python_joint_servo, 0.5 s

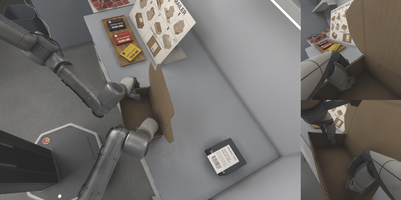R joints 6 26 -39 106 20 -56 25, 497 -123 821, -10 18 -98, 92 40 -2, 28, tips 15 28 134, 25 74 135, 6 70 135, -11 71 131. L joints 22 11 -65 86 -17 -94 134, 543 45 827, 31 -17 -94, -50 -87 0, 4, tips 17 -40 132, 23 -63 135, 6 -58 133, -11 -59 131. Torso joints 888. Base. Camera 362 -311 1622, 26 34 -90, 90 -42 10
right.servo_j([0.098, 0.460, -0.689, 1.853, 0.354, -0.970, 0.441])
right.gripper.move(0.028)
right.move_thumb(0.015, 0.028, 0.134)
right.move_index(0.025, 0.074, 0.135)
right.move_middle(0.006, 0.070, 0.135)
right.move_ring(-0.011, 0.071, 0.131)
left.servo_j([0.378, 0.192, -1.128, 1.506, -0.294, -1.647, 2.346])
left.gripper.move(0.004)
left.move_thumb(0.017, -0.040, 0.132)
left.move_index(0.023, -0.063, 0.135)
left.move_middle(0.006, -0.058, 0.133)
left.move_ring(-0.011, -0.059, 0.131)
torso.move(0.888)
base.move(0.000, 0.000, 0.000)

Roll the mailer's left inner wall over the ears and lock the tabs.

right.servo_j([0.291, 0.446, -0.735, 1.659, 0.562, -0.917, 0.302])
right.gripper.move(0.035)
right.move_index(0.025, 0.073, 0.136)
right.move_middle(0.006, 0.087, 0.140)
right.move_ring(-0.012, 0.077, 0.133)
left.servo_j([0.422, 0.172, -1.043, 1.396, -0.262, -1.638, 2.374])
left.gripper.move(0.000)
left.move_thumb(0.008, -0.068, 0.119)
left.move_index(0.022, -0.045, 0.127)
left.move_middle(0.005, -0.049, 0.129)
torso.move(0.887)
